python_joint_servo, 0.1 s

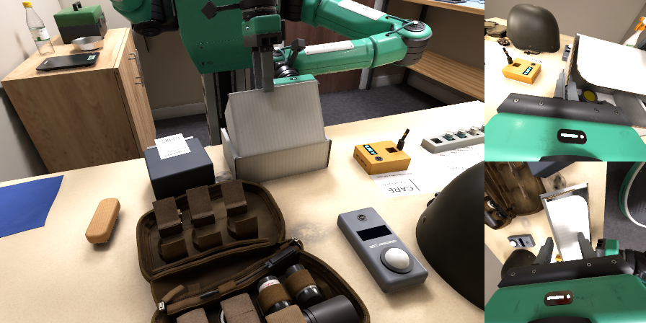R joints 125 17 -115 98 -71 70 -17, 594 -25 182, 24 -1 -97, -97 0 -24, 50. L joints 77 31 -95 126 -2 -98 96, 599 81 100, 97 6 -23, 7 -100 3, 2. Torso joints 447. Base. Camera 1147 -191 406, -80 16 -58, 23 97 -5
right.servo_j([2.190, 0.301, -2.013, 1.706, -1.244, 1.223, -0.301])
right.gripper.move(0.050)
left.servo_j([1.339, 0.540, -1.658, 2.199, -0.042, -1.718, 1.682])
left.gripper.move(0.002)
torso.move(0.447)
base.move(0.000, 0.000, 0.000)

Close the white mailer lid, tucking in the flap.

right.servo_j([2.190, 0.301, -2.015, 1.706, -1.247, 1.221, -0.298])
left.servo_j([1.337, 0.541, -1.651, 2.209, -0.029, -1.724, 1.683])
left.gripper.move(0.042)
